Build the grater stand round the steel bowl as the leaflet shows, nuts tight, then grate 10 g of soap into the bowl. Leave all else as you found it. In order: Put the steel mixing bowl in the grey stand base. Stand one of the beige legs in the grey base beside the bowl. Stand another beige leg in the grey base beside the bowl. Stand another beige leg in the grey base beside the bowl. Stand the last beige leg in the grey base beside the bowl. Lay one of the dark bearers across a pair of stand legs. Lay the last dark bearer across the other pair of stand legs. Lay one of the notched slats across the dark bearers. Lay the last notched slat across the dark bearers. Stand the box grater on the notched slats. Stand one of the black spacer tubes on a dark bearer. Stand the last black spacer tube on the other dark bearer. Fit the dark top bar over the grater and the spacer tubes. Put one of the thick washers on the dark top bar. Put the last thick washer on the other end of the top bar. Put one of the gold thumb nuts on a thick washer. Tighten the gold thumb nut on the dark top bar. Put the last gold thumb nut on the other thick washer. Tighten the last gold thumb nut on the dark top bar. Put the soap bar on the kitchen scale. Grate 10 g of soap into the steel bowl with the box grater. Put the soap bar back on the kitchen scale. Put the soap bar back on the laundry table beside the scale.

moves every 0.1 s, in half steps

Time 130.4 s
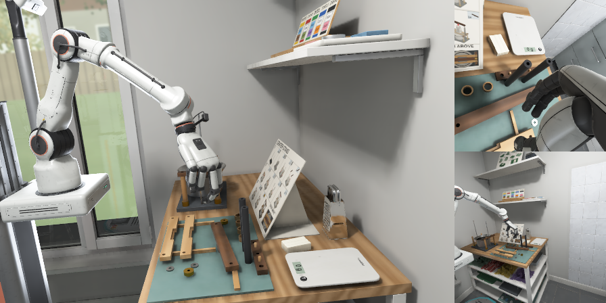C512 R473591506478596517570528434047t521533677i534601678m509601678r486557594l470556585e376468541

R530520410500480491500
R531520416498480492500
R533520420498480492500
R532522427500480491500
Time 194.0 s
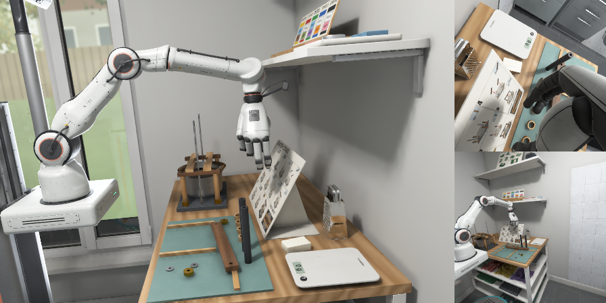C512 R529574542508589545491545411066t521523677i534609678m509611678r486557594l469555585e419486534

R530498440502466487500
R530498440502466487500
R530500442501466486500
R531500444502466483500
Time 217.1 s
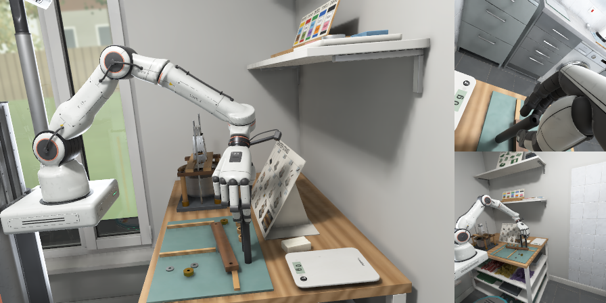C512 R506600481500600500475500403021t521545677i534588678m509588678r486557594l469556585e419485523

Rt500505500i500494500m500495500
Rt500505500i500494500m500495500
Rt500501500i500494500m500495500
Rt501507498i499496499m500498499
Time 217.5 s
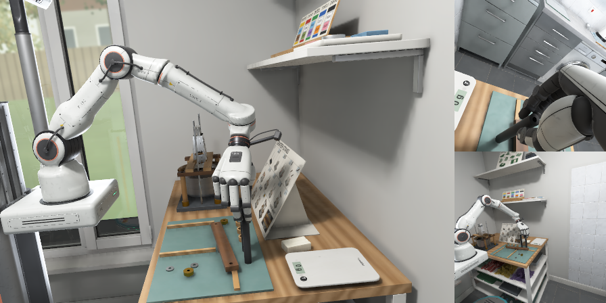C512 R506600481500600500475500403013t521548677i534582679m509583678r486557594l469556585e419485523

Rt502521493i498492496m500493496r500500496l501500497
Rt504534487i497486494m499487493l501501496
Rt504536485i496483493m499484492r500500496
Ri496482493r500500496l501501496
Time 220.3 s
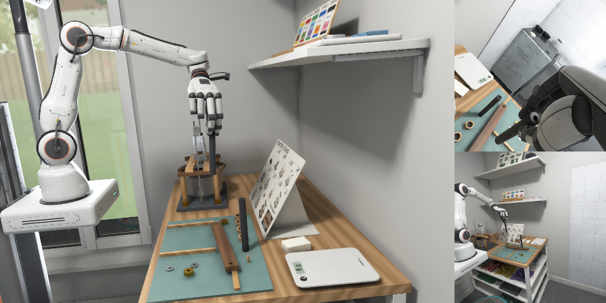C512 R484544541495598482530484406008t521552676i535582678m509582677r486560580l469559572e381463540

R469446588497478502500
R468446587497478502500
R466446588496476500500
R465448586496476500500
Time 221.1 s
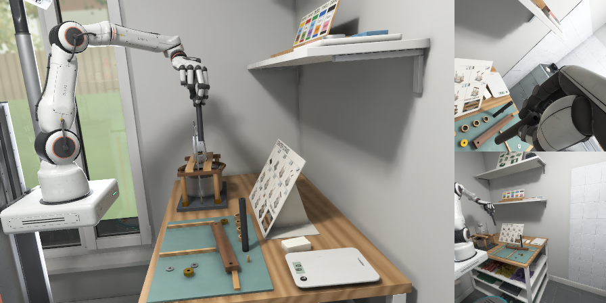C512 R471521579503596471561476424008t521552676i535582678m509582677r486560580l469559572e372461545

R463450585492474498500
R459450587490472499500
R460454584490472499500
R460456589489472497500
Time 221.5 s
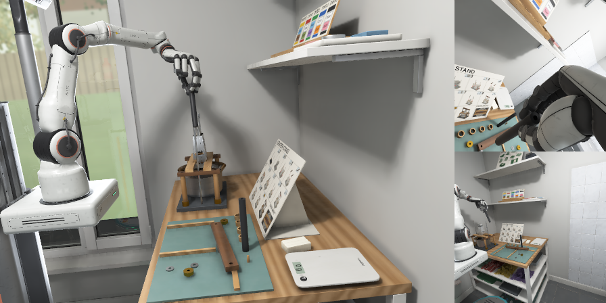C512 R463511598511593465574469440009t521552676i533582678m509582677r486561579l469559572e370462550

R459458587487472498500
R462466579487476498500
R468478561488480500500
R481500536493488499500
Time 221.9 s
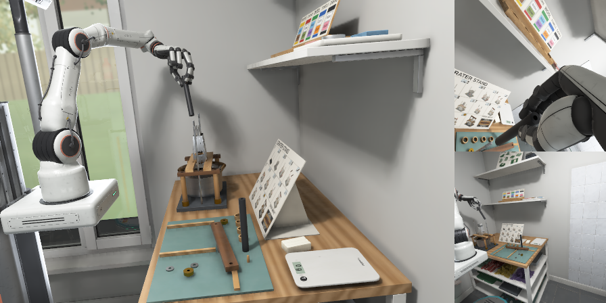C512 R455503616519589458583463458009t521552676i533582678m509582677r486561579l469559572e369464558

R496518509
R503518496
hold
hold
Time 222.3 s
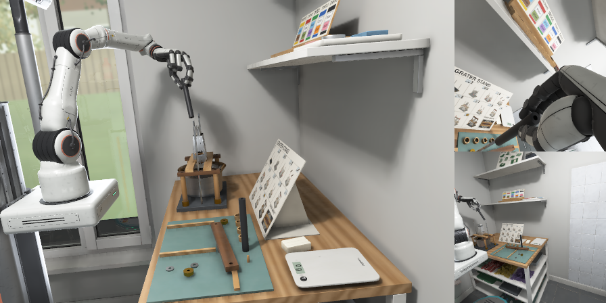C512 R455506617520588458583462460009t521552676i533582678m509582678r486561579l469559572e369464558

hold
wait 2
R500500496
hold
R500498496
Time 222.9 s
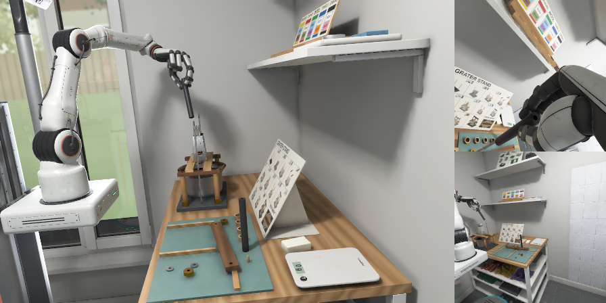C512 R455506617520589458583462460009t521552676i533582678m509582677r486561579l469559572e369464558

hold
hold
R498506497500496500500
R498514497499492498500
R499516494
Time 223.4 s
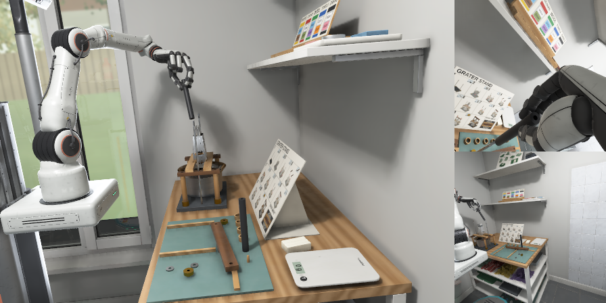C512 R455507617521589458584462461009t521552676i533582678m509582677r486561579l469559572e368464557

R499516494501496497500
R501512493
R501506490500498500500
R504502486504500503500
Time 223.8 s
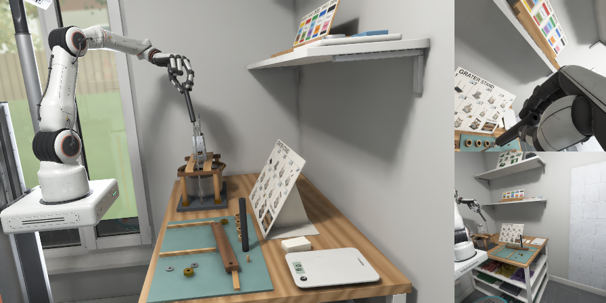C512 R455511616523588459585461464009t521552676i533582678m509582678r486561579l469559572e367463555

R507496480509500504500
R512490468516500507500t505532487i496480492
R518488458525500511500
R519488453533500514500
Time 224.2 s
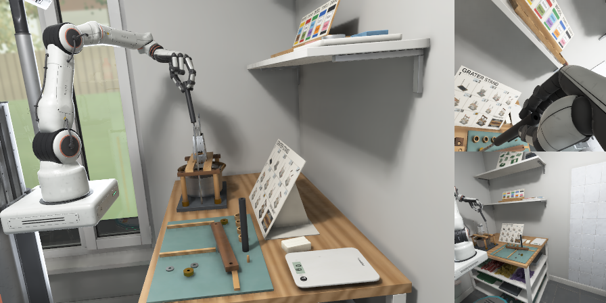C512 R458509611518593469587470460009t521552676i533582678m509582678r486561579l469559572e366461547

R522488449534500515500
R522490449534500515500
R519492455530500513500
R512498468522500506500
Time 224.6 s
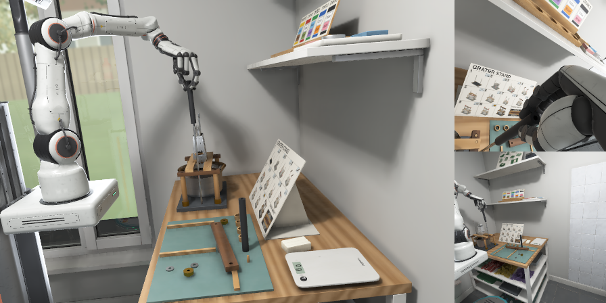C512 R461508603508599491589489455009t521552676i533582678m509582678r486561579l469559572e361459536

R505504481513500502500
hold
hold
R499498498
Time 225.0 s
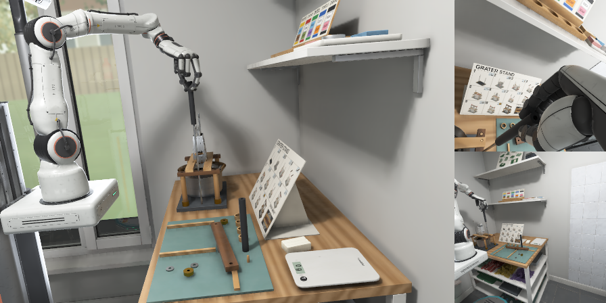C512 R462509600505600499589495455009t521552676i533582678m509582678r486561579l469559572e360458533

hold
R498502497
R498512497
R499526498
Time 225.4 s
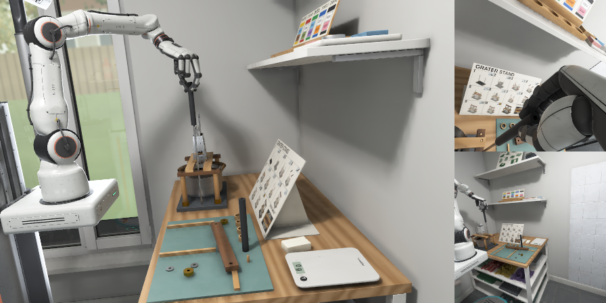C512 R462510600506600499589494455009t521552676i533582678m509582678r486561579l469559572e359458533

R499554498
R501576497
R500590496
R498592497
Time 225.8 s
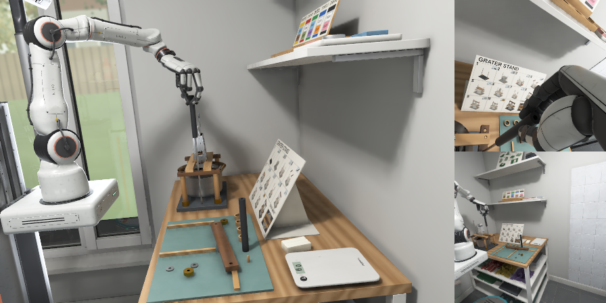C512 R462526600505600498589494455009t521552676i533582678m509582678r486561579l469559572e359458533

R498594497
R498594497
R498592497
R499582498
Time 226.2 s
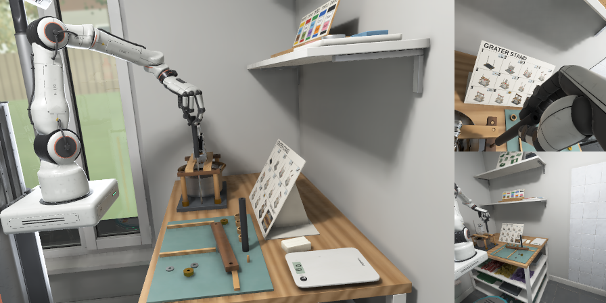C512 R462546600505600498589494455009t521552676i533582678m509582678r486561579l469559572e361459535

R499566498
R499544498
R498530497
R498522497t504532487
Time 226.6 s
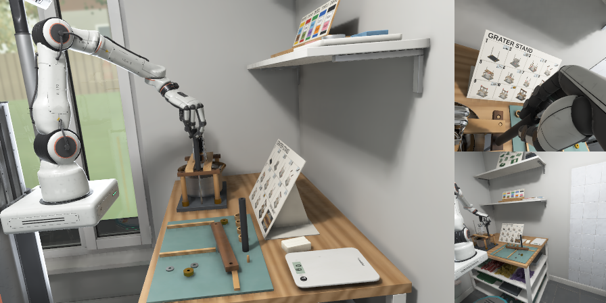C512 R462558600505600498589494455009t521552676i533582678m509582678r486561579l469559572e364459538

R498510497
hold
hold
Rt503524491i497484494m499488494
Rt501508497i499495498m500496498
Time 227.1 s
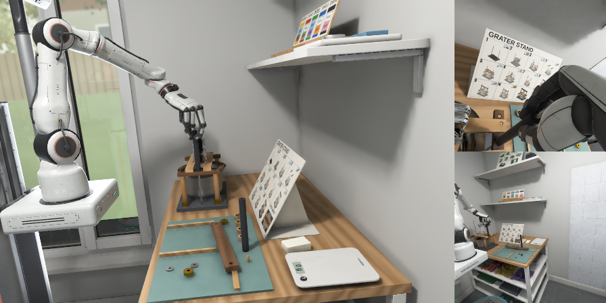C512 R462559600506600499589494455009t521552676i533582678m508582677r486561579l469559572e364459538

Rt500499500i500501500m500501500
Rt500499500i500502500
Rt500499500i500502500m500502500
Rt500498500i500502500m500502500
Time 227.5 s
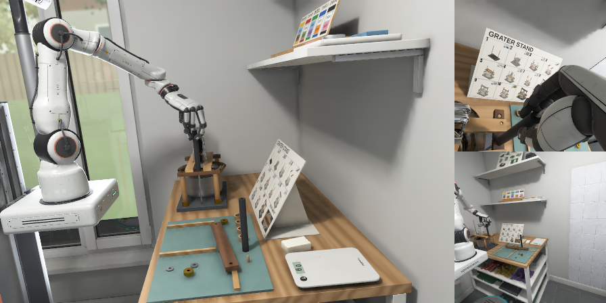C512 R462560600506600499589494455014t521549676i534585678m508584677r486561579l469559572e364459538

Rt500495500i500505500m500506500r500499502l500499502
R501498497t501489500i500511499m501512500
Rt501491500i500508499m501509500r500497508l501497507
Ri500504500m500503500r500498506l501498504
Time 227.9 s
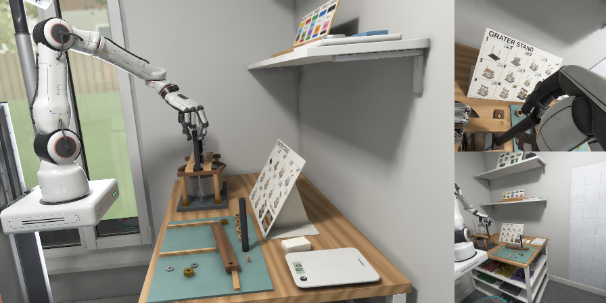C512 R462560600506600499589494455034t522539676i534594678m509595677r486558585l469557577e364459538

Rl501498507
Rr500500503l501499506
hold
R499496498r500500503
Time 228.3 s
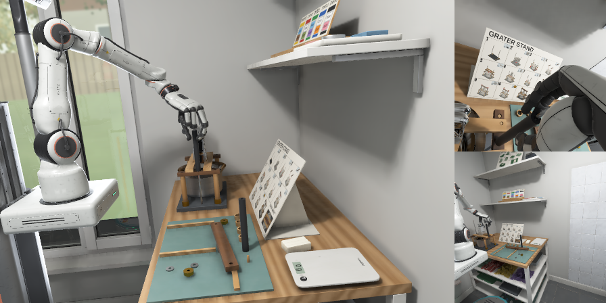C512 R462560600506600499589494455034t522539676i534594678m508594677r486558590l470555584e364459538

R499494498r500500503l500500501
R498484497r500500503
R498470497
R499450498r500499502
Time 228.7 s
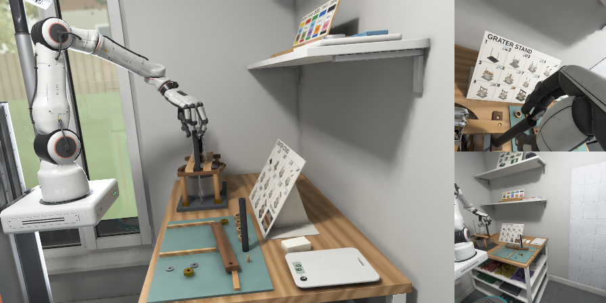C512 R462556600506600499589494455034t522539676i534594678m508594677r486558593l469555584e363459537

R499438498
R498446497
R498462497
R499480498
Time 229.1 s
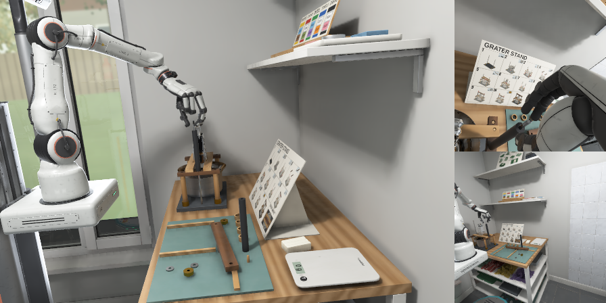C512 R462545600506600499589494455034t522539676i534594678m508594677r486557594l469555584e361459535

hold
hold
hold
R497504483498502501500t500498501i500502500m501502501
R495508466499504503500
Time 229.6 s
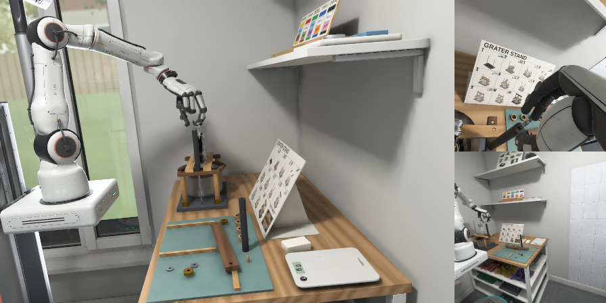C512 R462545599505600498589494455035t521538676i534595678m509594678r486557594l470555584e361459534

R499516441500508504500t500499500m500502500
R507524418499512503500
R521530406499514503500
R531532405499516503500
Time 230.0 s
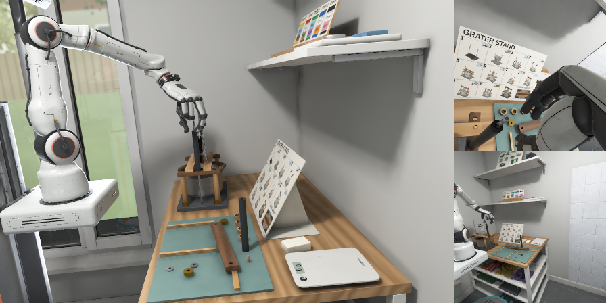C512 R463550584502600498585497448038t521537677i534596678m509596678r486557594l470555584e358458530

R542534403497518502500
R546534406496516500500
R548536405497516499500
R549534406497516499500
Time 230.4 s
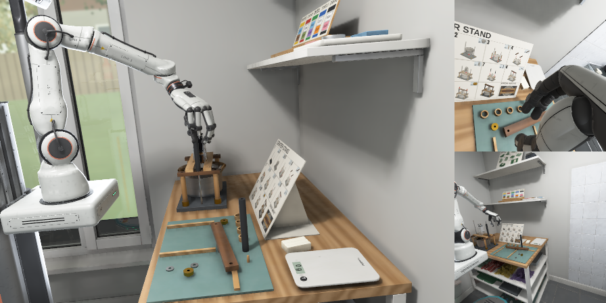C512 R472558563500600497578498438038t521537676i534596678m509596678r486557594l470555584e360458531

R548534409497516499500
R549534408497516499500
R549534406499516498500
R548534409499516498500
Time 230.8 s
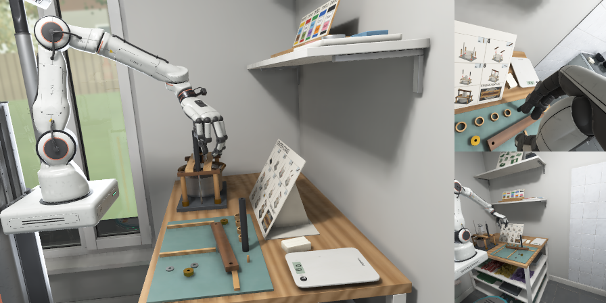C512 R483566544498600497571499429038t521537676i534596678m509596678r486557594l470555584e368459533

R549534406499516498500
R549534406498514497500
R547534407498514497500
R545536408498514497500
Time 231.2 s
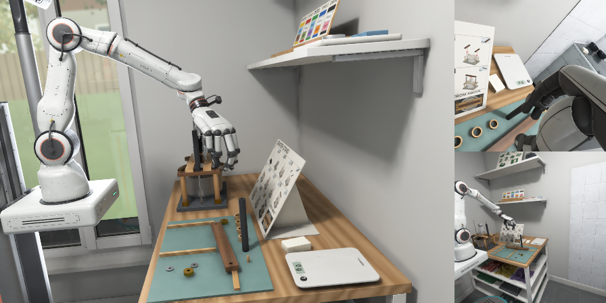C512 R491573526498600498564500423038t521537676i534596678m509596678r486557594l470555584e379461532

R545538408498514497500
R543540409498514497500
R539542414500514496500
R536544425503514496500
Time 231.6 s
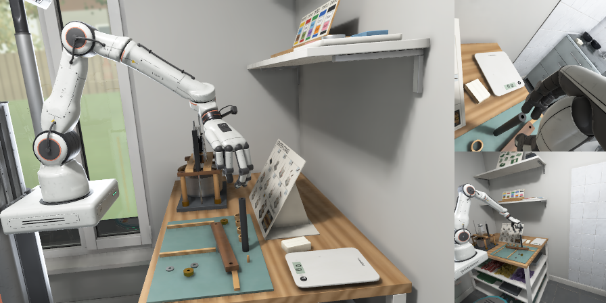C512 R502583504498600499554500416038t521537676i534596678m509596678r486557594l470555584e391466529

R522538453
R508530482498504497500
R501516497
hold
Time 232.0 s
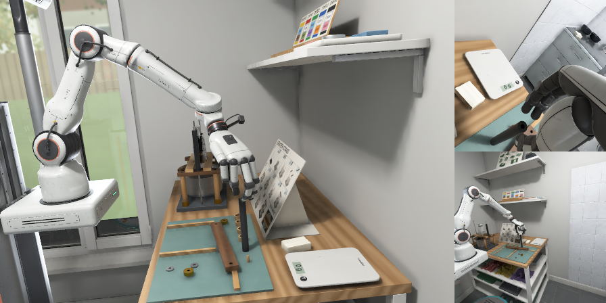C512 R505590498499600500551501414038t521537676i534596678m509596678r486557594l470555584e397468527

hold
hold
hold
hold
R497498502
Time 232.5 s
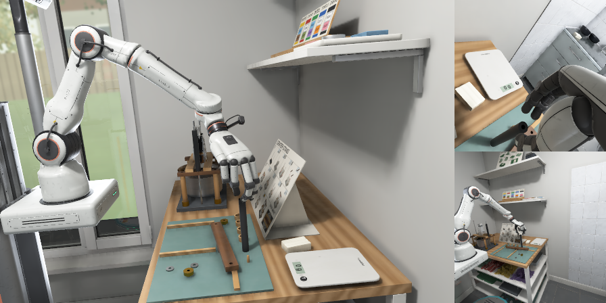C512 R505590498500600500551500414038t521537676i534596678m509596678r486557594l470555584e397469527

hold
hold
hold
R497508499t500502500i500499500
R496520500t500508498i500496499m500496499r499501498l501501498
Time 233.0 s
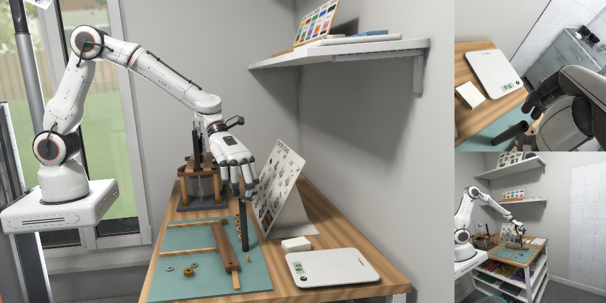C512 R505591498500600500551500414036t522538676i534596678m509596678r486557594l470555584e397469527

R496532500t500502500i500499500m500499500r499500500l501500500
R498536501t500507499i499496499m500496499r500500498l500500499
R497534499t500497501i500500501m500500501r500500501l500500501
R497524499
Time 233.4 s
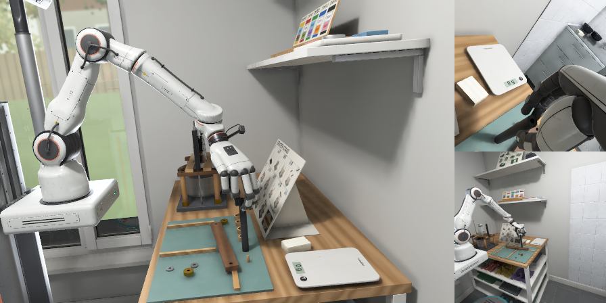C512 R505599498500600500551500414030t522542676i533593678m509593678r486557593l470556584e401471527

R497512499
hold
hold
Rt500502500i500495499m500497499
Rt500505500i500493499m500494499
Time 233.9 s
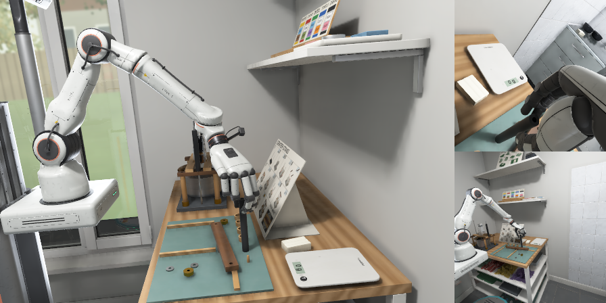C512 R505600498500600500551500414032t521540676i534593678m509593678r486557594l470556584e402471527

Rm500495500
Rt500504500i500496500m500496500
Rt500504500i500496500m500496500
Ri500496500m500495500
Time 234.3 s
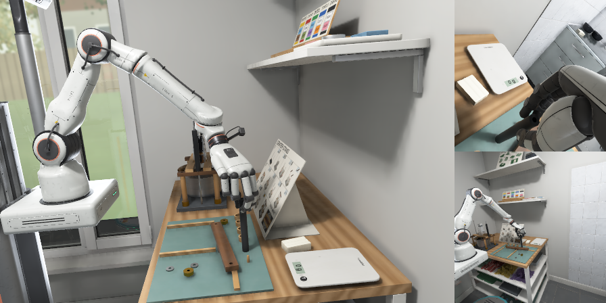C512 R505600498500600500551500414018t522546676i534585678m509586678r486557594l470556584e402471527

Rt500504500i500496500m500496500
Rt500504500i500496500m500496500
Rt500499500i500498500m500495500
Rt500501500i500499500m501500500
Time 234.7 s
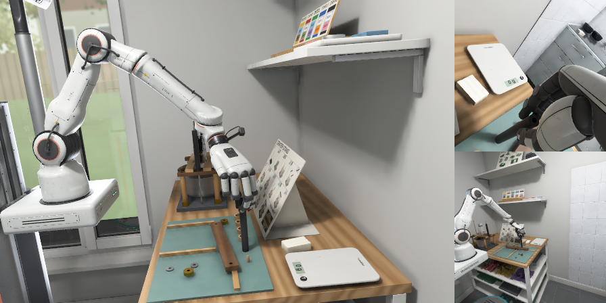C512 R505599498500600500551500414014t522546677i534582678m509581678r486557594l470556584e402471527

Rt501515496i499494498m500496498r500500498l501500499
Rt502526491i498490496m499492495r500500496l501500496
Rt502525491i497488496m499489495r500500496
Rt503524492i497487496m499488495r500500496l501501496
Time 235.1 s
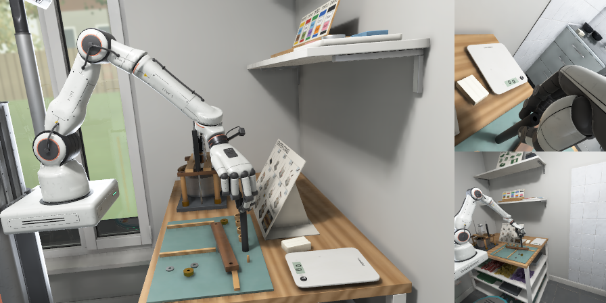C512 R505600498500600500551500414010t521551676i534582678m509582677r486557590l470556581e402471527

Ri497487495r500500496l501501496
Rr500501496
Rr500501496l500501497
R497496499r500501496l500501497
